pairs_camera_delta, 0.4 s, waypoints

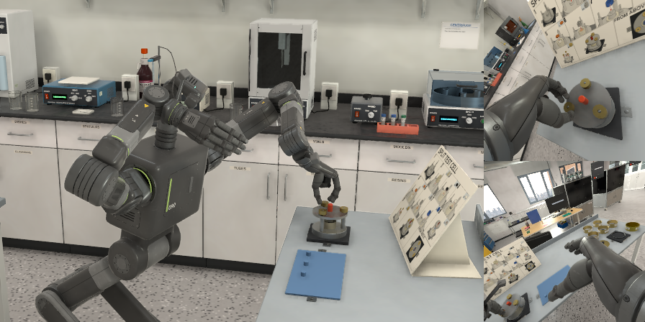R -24 -56 1707, 75 47 46, 45 14 -88, 96, tips 15 -12 123, 21 106 124, 4 106 125, -13 107 122, -28 104 102. L 259 118 2061, 2 95 30, -92 13 -36, 27, tips 18 -26 125, 23 -68 125, 6 -68 125, -10 -40 66, -21 -39 59. Base. Camera 819, 1 -96 -29

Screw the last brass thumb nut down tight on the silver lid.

R: position x=+1 y=+0 z=+0 | L: position x=-14 y=-1 z=+19 rotation rx=-0.6 ry=-0.1 rz=+1.9 grip=+1 thumb thumb_x=-3 thumb_y=+1 thumb_z=+0 index index_x=+0 index_y=+0 index_z=+0 middle middle_x=+0 middle_y=+0 middle_z=+0 ring ring_x=+0 ring_y=+0 ring_z=+0 little little_x=+0 little_y=+0 little_z=-1 | base forward=+0 left=+0 turn_left=+0.0
